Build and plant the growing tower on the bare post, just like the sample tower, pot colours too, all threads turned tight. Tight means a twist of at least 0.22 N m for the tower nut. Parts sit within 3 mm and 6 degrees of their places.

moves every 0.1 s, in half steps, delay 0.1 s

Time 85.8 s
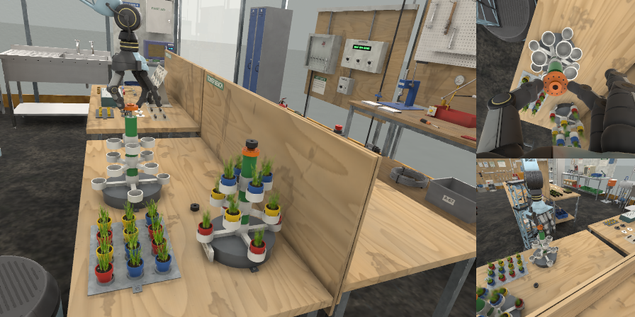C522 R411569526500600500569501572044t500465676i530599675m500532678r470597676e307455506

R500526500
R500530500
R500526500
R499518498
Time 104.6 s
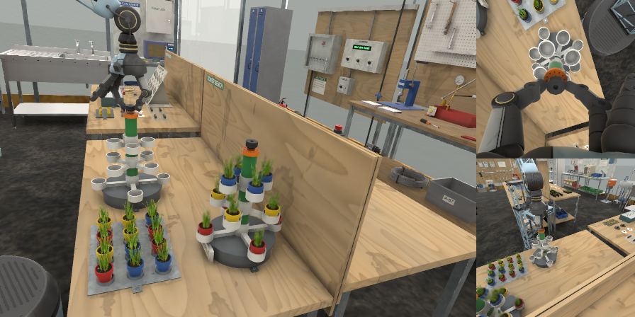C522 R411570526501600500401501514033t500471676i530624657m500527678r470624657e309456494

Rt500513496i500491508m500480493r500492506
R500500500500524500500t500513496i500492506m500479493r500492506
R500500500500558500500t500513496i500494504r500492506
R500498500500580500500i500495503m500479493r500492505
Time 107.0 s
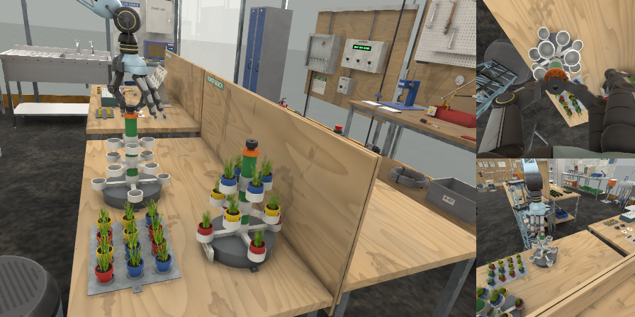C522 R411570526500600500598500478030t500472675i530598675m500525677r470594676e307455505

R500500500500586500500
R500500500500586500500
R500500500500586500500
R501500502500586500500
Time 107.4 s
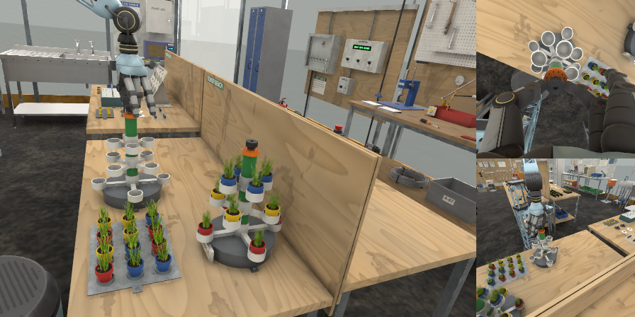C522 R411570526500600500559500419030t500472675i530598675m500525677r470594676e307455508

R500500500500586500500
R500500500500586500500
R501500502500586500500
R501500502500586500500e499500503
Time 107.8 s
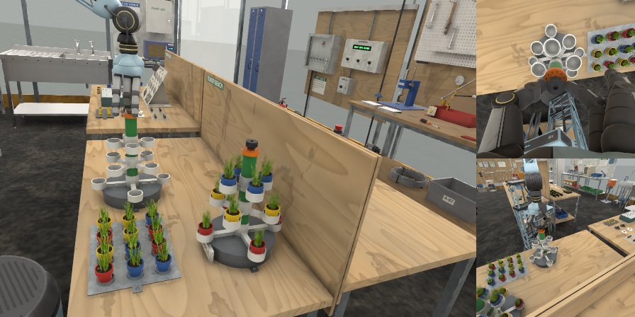C522 R411570526500600500499500400029t500472675i530598675m500525677r470594676e306455510

R500500500500586500500
R500500500500586500500
R501500502500586500500
R500500500500586500500i500499500m500481493
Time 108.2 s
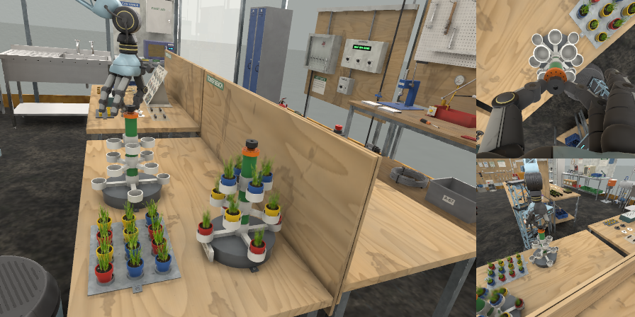C522 R411570526500600500446500416029t500472675i530598675m500525677r470594676e306455510

R500500500500570500500t500506498m500490497
R500500500500542500500t500499500i500501500m500499500
R500500500500518500500i500501500m500501500
R500500500500506500500t500499500
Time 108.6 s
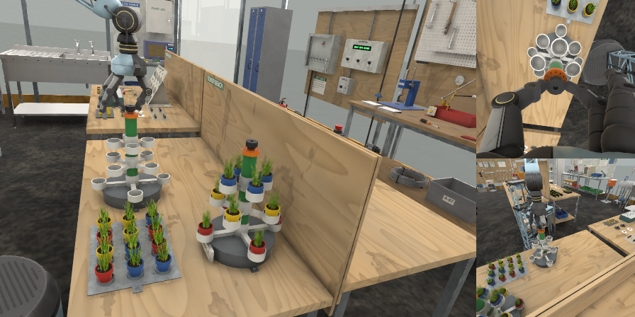C522 R411570526500600500413500451031t500472675i530598675m500526678r470594676e306455512

Rm500501500
Rt500499500m500501500
Rt500495500m500504500
Rt500495500
Ri500503498r500504498
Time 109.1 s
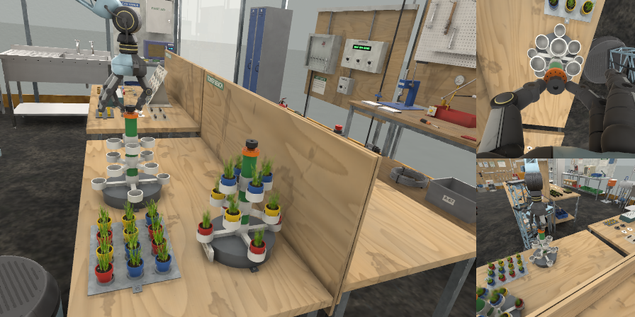C522 R411570526500600500412500453036t500469675i530599675m500529678r470594676e306455512

R500500500500498500500i500513492m500502500r500515492
R500500500500488500500i500515491r500517491
R500500500500474500500i500516489r500521487
R500498500500450500500i500513490r500517488
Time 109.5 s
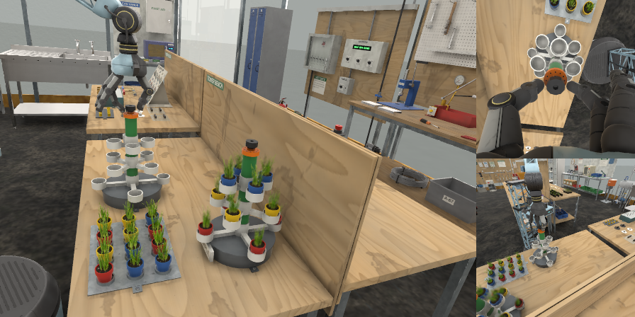C522 R411571526500600500415500448043t500466675i530611668m500532678r470609669e306455512

R500498500500428500500i500511491r500512491
R500500500500418500500i500508493r500507494
R500500500500416500500
R500500500500414500500r500502498
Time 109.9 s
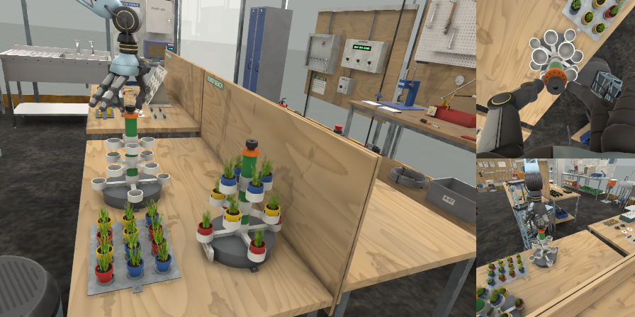C522 R411570526500600500452500412043t500465675i530623658m500532678r470623658e306455511

R500500500500416500500
R499500498500416500500
R500500500500416500500i500501500
R500500500500416500500
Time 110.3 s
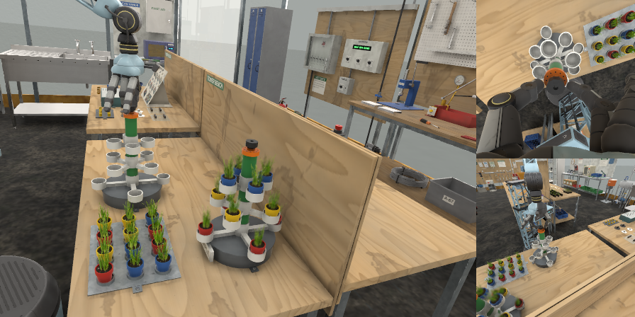C522 R411570526500600500505500400043t500465675i530624657m500532678r470624657e306455509

R500500500500416500500e503500485
R500500500500416500500
R501500497500416500500
R500500500500416500500
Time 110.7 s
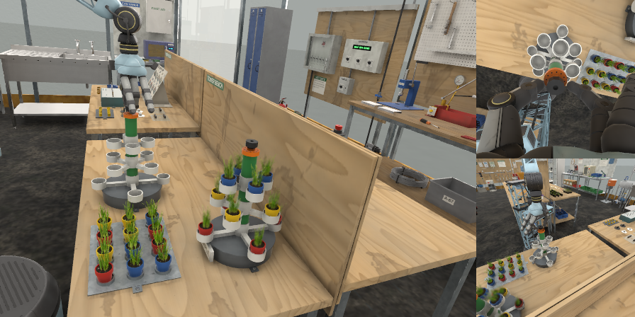C522 R411570526500600500563500422043t500465675i530625657m500532678r470624657e307455507

R500500500500416500500
R500498500500416500500
R500500500500416500500
R500500500500416500500
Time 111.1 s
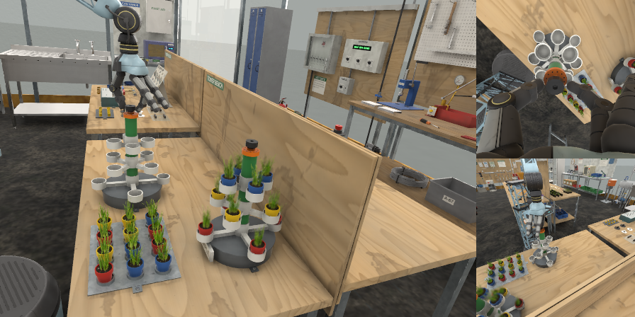C522 R412570526500600500596500474043t500465675i530625657m500532678r470624657e307455505

R500500500501416502500
R500500500500416500500
R500500500500416500500
R498498501500414500500
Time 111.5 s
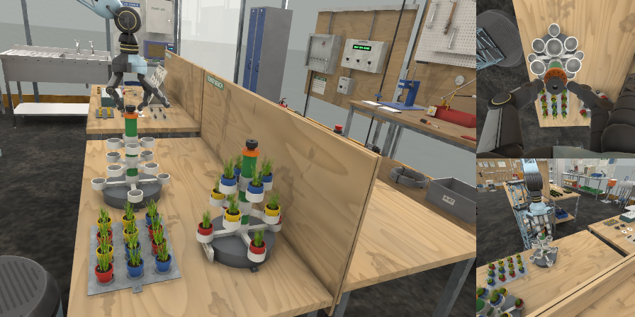C522 R412571526500600500591500542043t500465675i530625657m500532678r470624657e308455503

R500500500500414500500
R500502500500412500500
R500500500500412500500e502502483
R500498500500412500500
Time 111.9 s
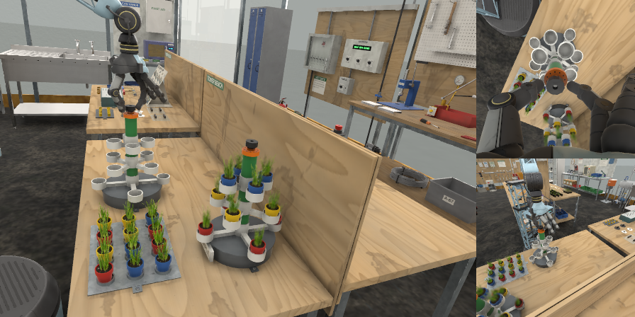C522 R411571526500600500554500584043t500465675i530625657m500532678r470624657e308455502

R499500498500414500500
R500500500500412500500
R500500500500412500500
R500498500500412500500
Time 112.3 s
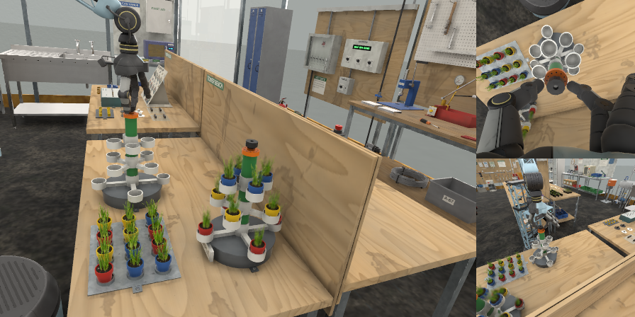C522 R411570526500600500483500599043t500465675i530625657m500532678r470624657e309456498

R500500500500412500500
R500500500500414500500
R500500500500414500500
R500500500500412500500
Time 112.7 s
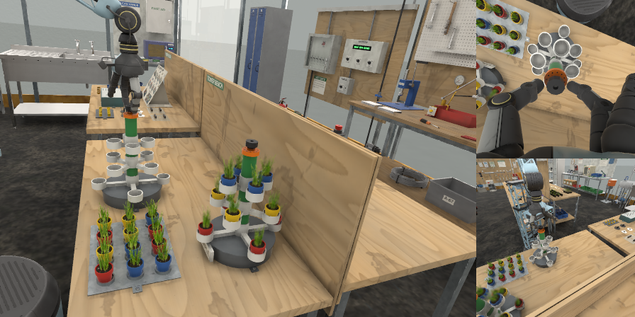C522 R411570526500600500427500569043t500465675i530625657m500532678r470624657e309456496

R500500500500412500500
R500500500500430500500t500503500m500496500
R500500500500458500500t500506500m500493500
R500500500500482500500t500510500m500490500
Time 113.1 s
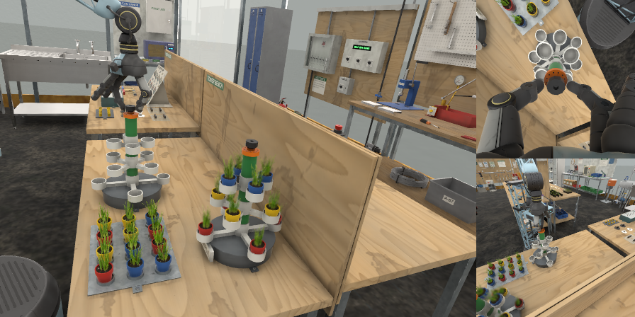C522 R411570526500600500402500519041t500466675i530625657m500531678r470624657e310456494

R500500500500494500500t500501500m500497499
Rt500505499i500497502m500491497r500496504
Rt500509497i500493506m500483494r500493506
Rt500512496i500493506m500479493
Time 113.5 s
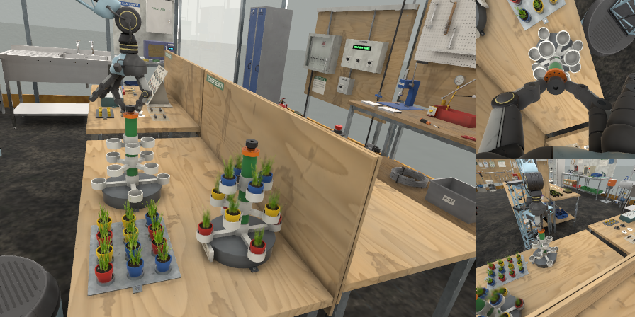C522 R411570526500600500401500514032t500471675i530624658m500526678r470624657e310456494

R500498500500522500500i500492506r500492506
R501498502500558500500t500513496i500492506m500479493r500492506e498498501
R503500501499580498500i500492506r500492506
R502500499500586500500i500492505r500492505
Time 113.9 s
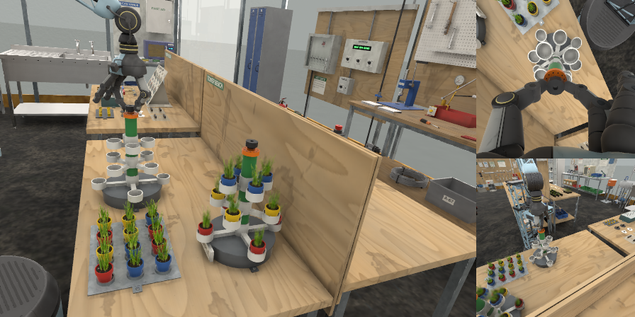C522 R411571526500600500405500533028t500473675i530615665m500524677r470615665e310456495

R500498500500586500500i500492505r500492505
R500500500500586500500i500492505r500492505
R500500500500586500500i500492505r500492505
R501498502500586500500
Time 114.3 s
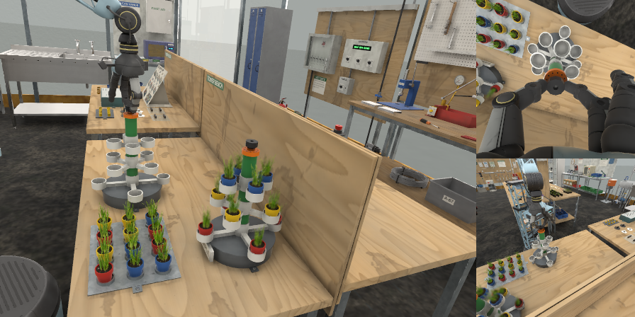C522 R411571526500600500443500582028t500473675i530606671m500524677r470605671e309456497

R501500502500586500500
R500500500499588498500
R500500500500588500500
R500500500500586500500
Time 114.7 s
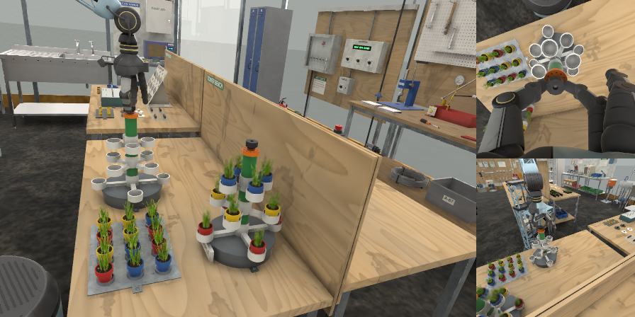C522 R411571526500600500504500600028t500473675i530600675m500524677r470600675e309455500

R502500499500586500500
R500500500500586500500
R500500500500586500500
R500500500500586500500
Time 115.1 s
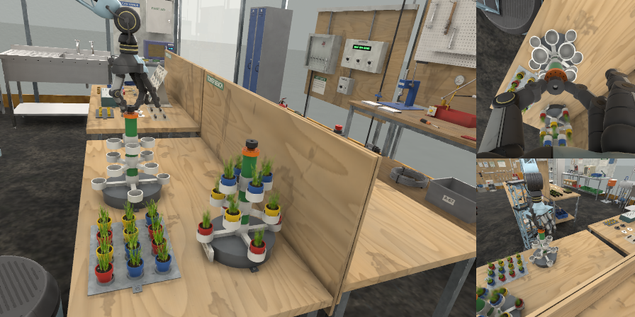C522 R411571526500600500563500578028t500473675i530600675m500524677r470600675e308455502

R500500500500586500500
R500500500500586500500
R500500500500586500500e501500502
R500500500500586500500
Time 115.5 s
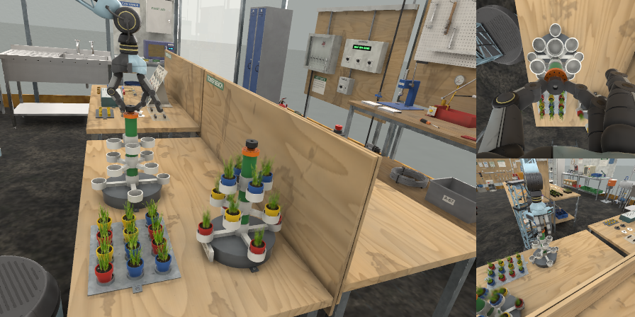C522 R411571526500600500598500517028t500473675i530600675m500524677r470600675e308455504

R500500500501586502500
R501500502501586502500
R500500500500586500500
R500500500500586500500
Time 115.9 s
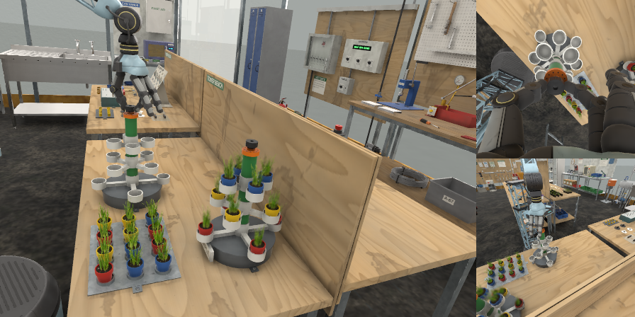C522 R411571526499600500593501463028t500473675i530600675m500524677r470600675e308455505

R501500502500586500500
R501500502500586500500
R500500500500586500500
R500500500500586500500
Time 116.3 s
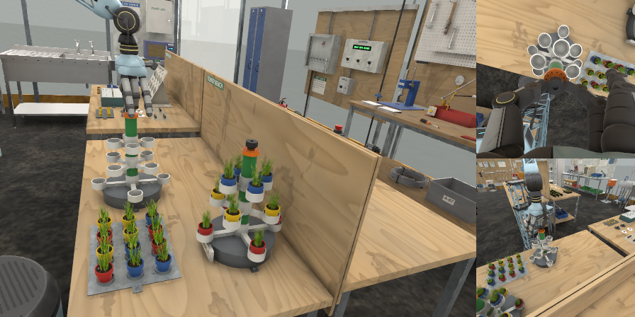C522 R411571526500600500552500415028t500473675i530600675m500524677r470600675e307455507

R501500502500586500500
R501500502500586500500
R501500502500586500500
R501500502500586500500
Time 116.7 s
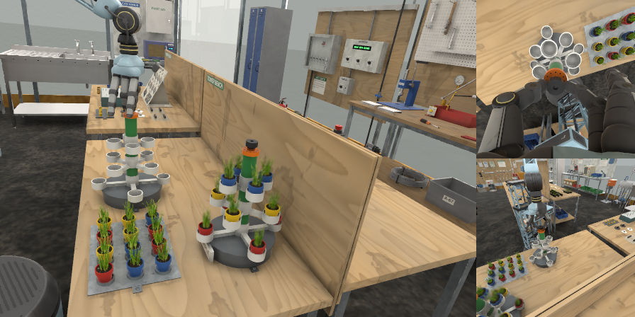C522 R411571526500600500491500400028t500473675i530600675m500524677r470600675e307455510

R500500500500586500500
R501500502500586500500
R501500502500586500500t500512497m500480493r500499500e499500503
R501500502500568500500t500505498m500490497
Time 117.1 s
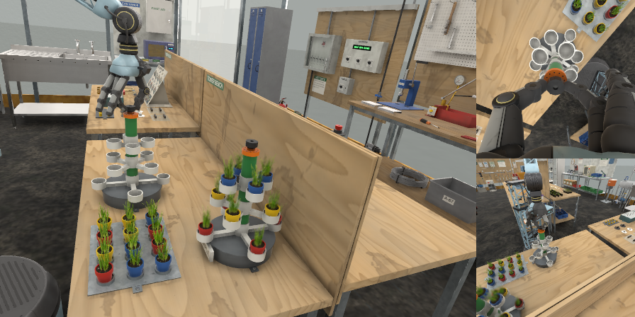C522 R411571526500600500428500431028t500473675i530600675m500524678r470600675e306455512

R500500500502542499500t500499500m500499500r500501500
R501500502500520500500m500501500r500501500
R501500502500506500500t500499500
Rt500499500
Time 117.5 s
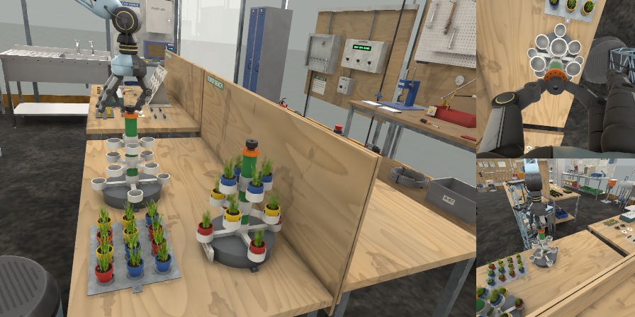C522 R411571526500600500412500453031t500472675i530600675m500526678r470600675e306455512

R500500500t500498500m500500499
Rt500495500i500503498m500505500r500503498
Rt500495500i500514491m500506500r500512492
Ri500515490m500506500r500518488
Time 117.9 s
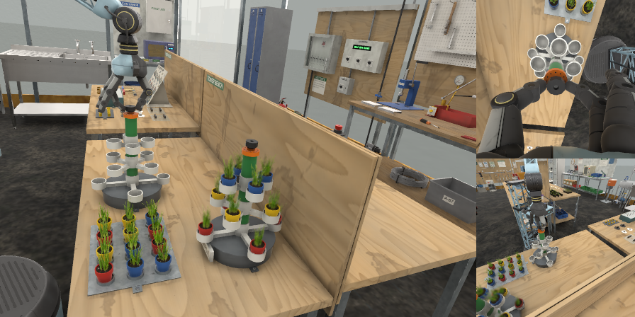C522 R412571526500600500412500453037t500469675i530601674m500529678r470601674e306455512

R500500500500498500500t500497500i500516489m500502500r500519487
R500500500500490500500i500514490r500514490
R500500500500476500500i500510492r500508493
R499498498500452500500i500506495
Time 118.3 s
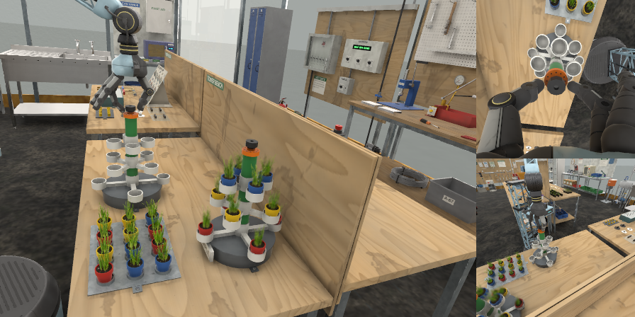C522 R412571526500600500413500451044t500466675i530618663m500533678r470620661e306455512

R499498498500430500500i500503497r500504497
R500500500500418500500
R499500503500416500500
R500500500500416500500r500502498
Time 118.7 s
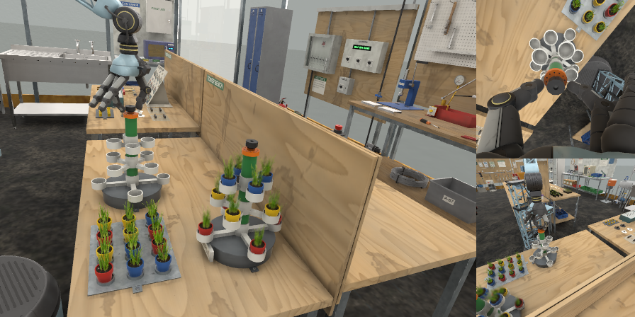C522 R412571526500600500451500413044t500465675i530624657m500533678r470624658e307455510

R499500498500416500500
R499500498500416500500
R498500501500416500500
R498500501502416499500
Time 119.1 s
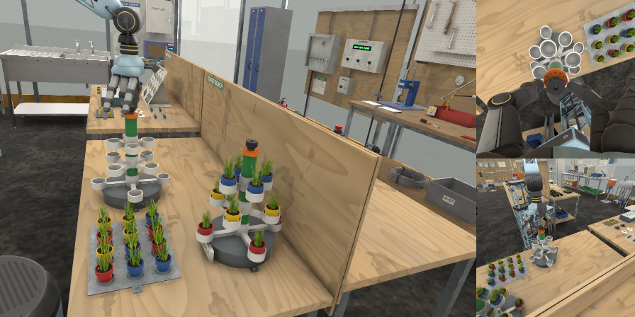C522 R411571526500600500503500400044t500465675i530624657m500533678r470625657e307455509

R500500500502416499500
R500500500500416500500
R500500500500416500500
R500500500500416500500
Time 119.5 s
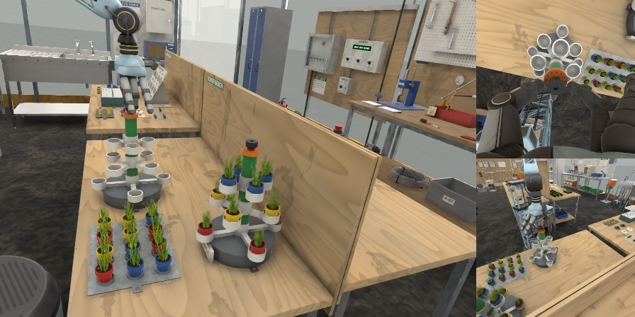C522 R411571526500600501561501421044t500465675i530624657m500533678r470625657e307455507

R499498498500416500500
R499500498500416500500e501500484
R500500500500416500500
R499500498500416500500
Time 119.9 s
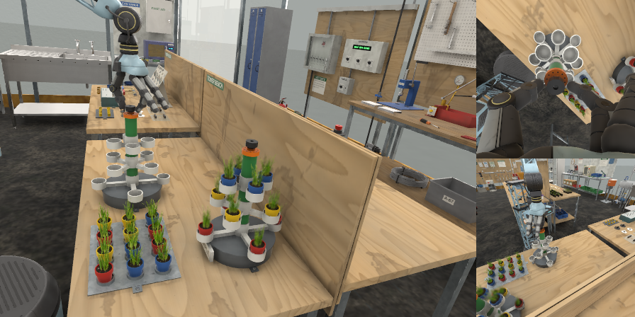C522 R411571526500600500596501472044t500465675i530624657m500533678r470625657e308455505

R500500500500416500500
R500500500500416500500
R500500500500416500500
R500500500500416500500
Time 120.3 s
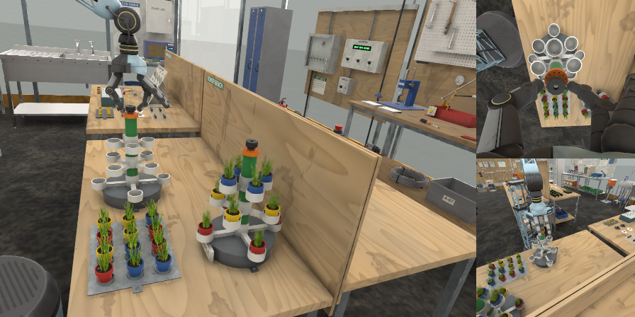C522 R411571526499600500591501541044t500465675i530624657m500533678r470625657e308455503

R500500500500416500500
R502500499500416500500
R500500500500416500500
R500498500500416500500
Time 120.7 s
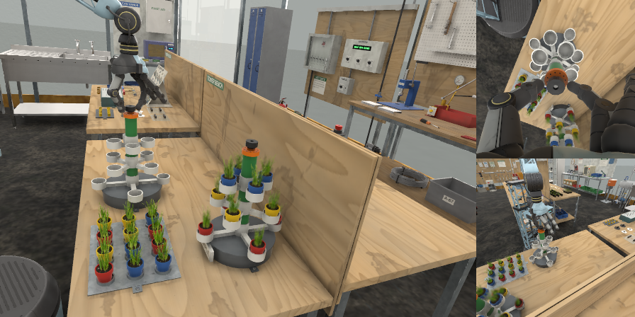C522 R411571526500600500557501582044t500465675i530624657m500533678r470625657e309455502

R498498501500414500500
R500500500500414500500
R500500500500412500500
R500500500500412500500e504500482
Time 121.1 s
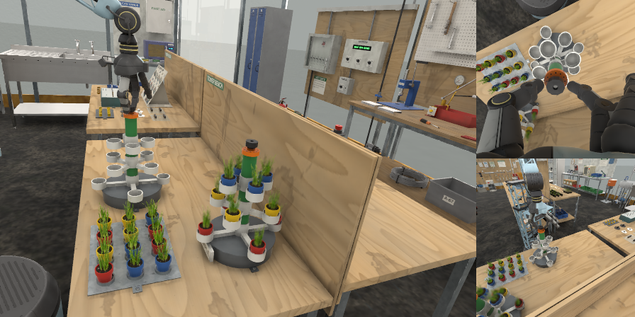C522 R411571526500600499497501600044t500465675i530624657m500533678r470625657e309455500

R500500500500412500500
R501500497500412500500
R500500500500412500500
R501500502500414500500
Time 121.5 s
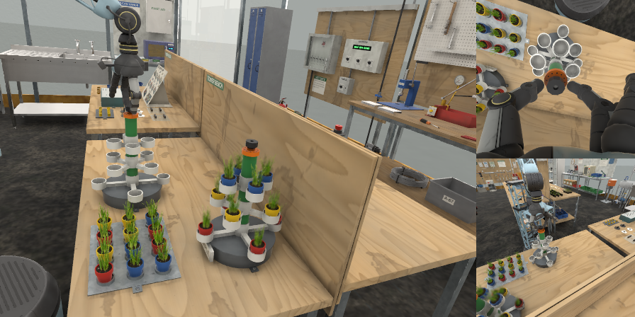C522 R411571526500600499436501577044t500465675i530624657m500533678r470625657e309456497

R500500500500414500500
R500500500500424500500t500502500m500498500
R500500500500448500500t500505500m500494500
R500500500500474500500t500509500m500491500
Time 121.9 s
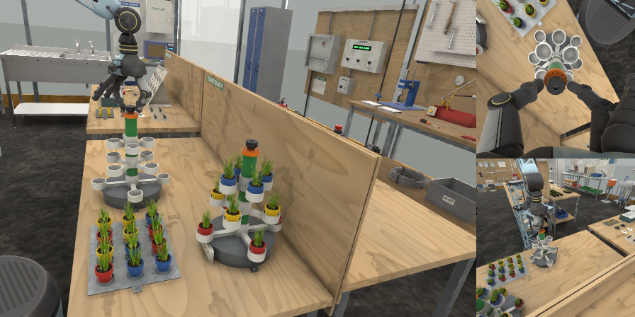C522 R411571526500600500403500526044t500465675i530624657m500532678r470625657e310456494

Rt500500501m500499500
Rt500504499i500498502m500493498r500497503
R500500500500500500500t500508497i500494505m500486495r500493506
R500500500t500515495i500493506m500477492r500493506
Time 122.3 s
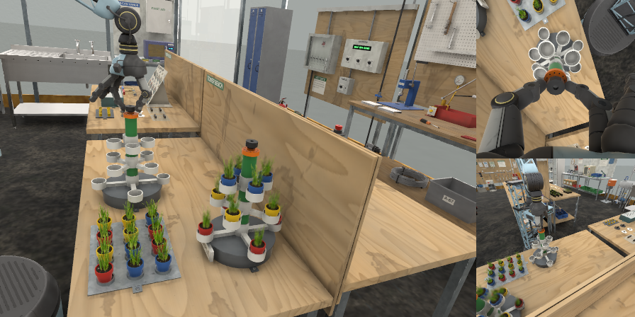C522 R411571526500600500401500514034t500470676i530624657m500527678r470625657e310456494

Ri500492506r500492506
R500498500500514500500i500492506r500492506
R500498500500546500500i500492506r500492506
R500498500500574500500i500492505r500492505
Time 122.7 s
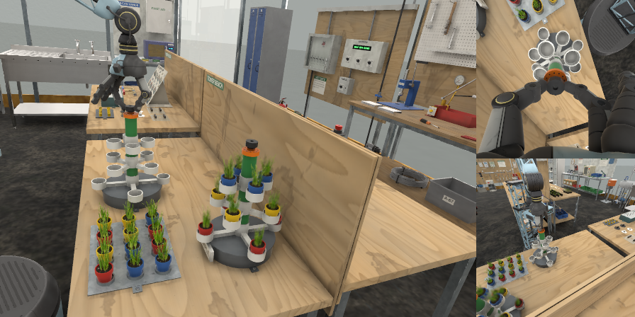C522 R411571526500600500402500518028t500473675i530615664m500524677r470616664e310456494

R500498500500586500500i500492505r500492505
R500498500500586500500i500492505r500492505
R500498500500586500500i500492505r500492505
R500498500500586500500i500492505r500492505
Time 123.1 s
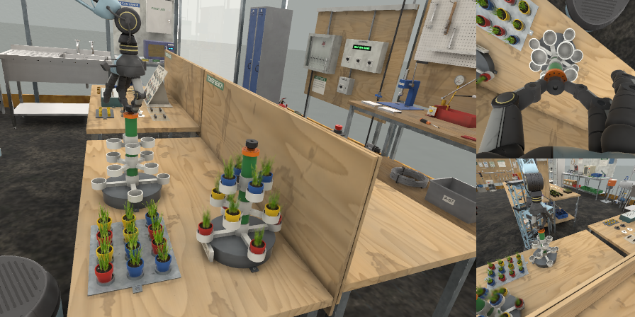C522 R411571526500600500428500569028t500473675i530606670m500524677r470606671e309456497

R500498500500586500500i500492504m500481493r500494503
R500498500500586500500
R500498500500586500500
R500498500500586500500i500498501r500498501
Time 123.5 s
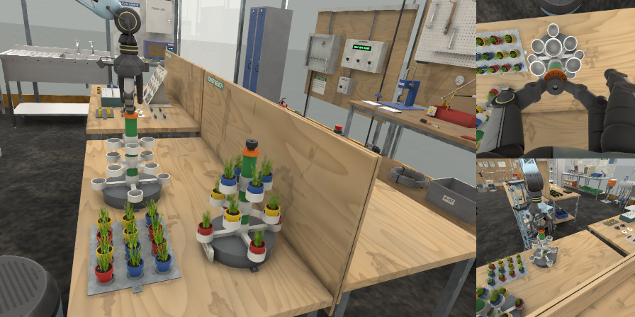C522 R411571526500600500491500600028t500473675i530596676m500524677r470598675e309455500

R500498500500586500500e499500503
R500500500500586500500
R500500500500586500500
R500498500500586500500
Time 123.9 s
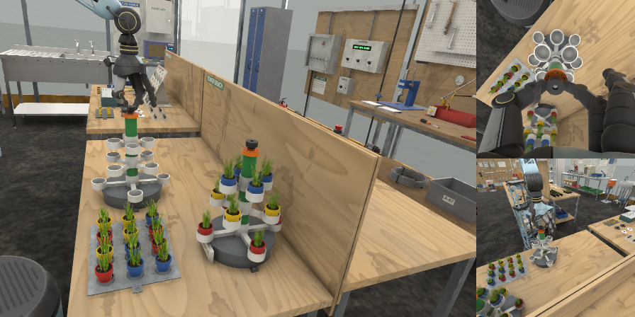C522 R411571526500600500545500589028t500473675i530595676m500524677r470596676e309455501

R500498500500586500500
R500500500500586500500
R500500500500586500500
R500498500500586500500
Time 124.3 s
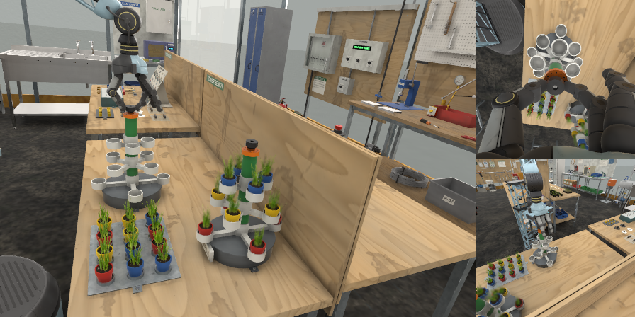C522 R411571526500600500589500545028t500473675i530595676m500524677r470596676e308455503

R500498500500586500500
R500500500500586500500
R500500500500586500500
R500498500500586500500
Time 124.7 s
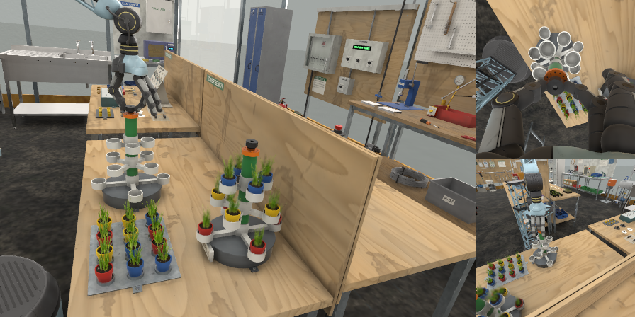C522 R411571526500600500599500483028t500473675i530595676m500524677r470596676e308455505

R500498500500586500500
R500500500500586500500
R500500500500586500500
R500498500500586500500
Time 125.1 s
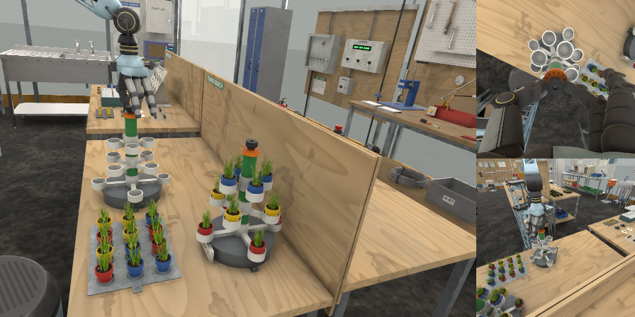C522 R411571526500600500563500422028t500473675i530595676m500524677r470596676e307455508

R500498500500586500500e499500503
R500500500500586500500
R500500500500586500500
R501500502500586500500
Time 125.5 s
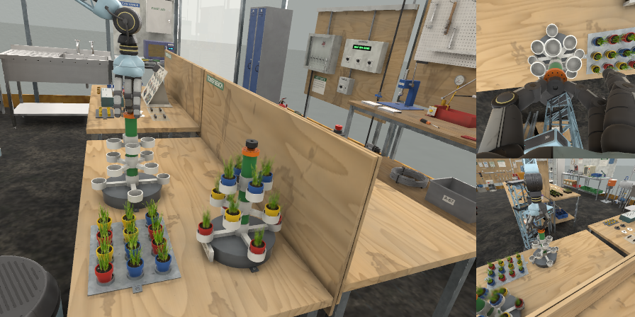C522 R411571526500600500512500401028t500473675i530595676m500524677r470596676e307455509

R500500500500588500500
R500498500500586500500
R500498500500586500500
R500500500500586500500
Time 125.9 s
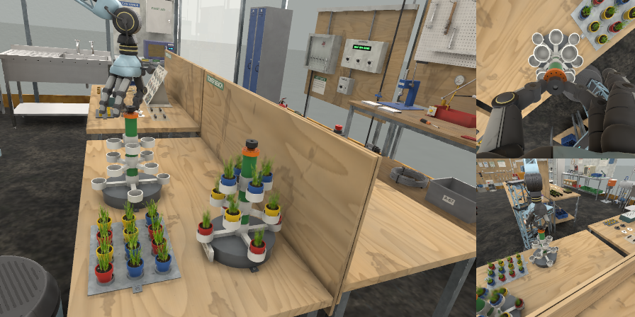C522 R411571526500600500451500413028t500473675i530595676m500524677r470596676e306455511

R501500502500576500500t500507498m500488496
R501498502500550500500t500501500m500498500
R500498500500526500500t500499500m500501500
R500500500
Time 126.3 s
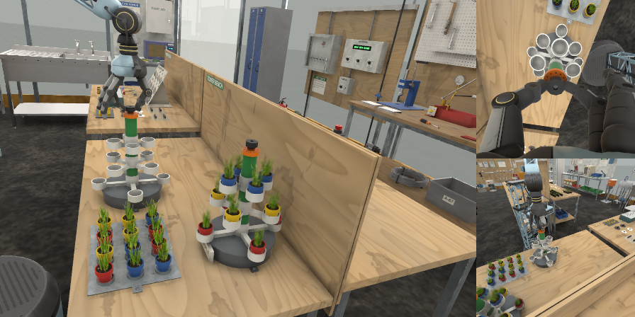C522 R411571526500600500413500452029t500472675i530595676m500525677r470596676e306455513

Rt500499500
Rt500499500m500500499
Rt500496500m500503500
Rt500495500m500504500
Rt500497500
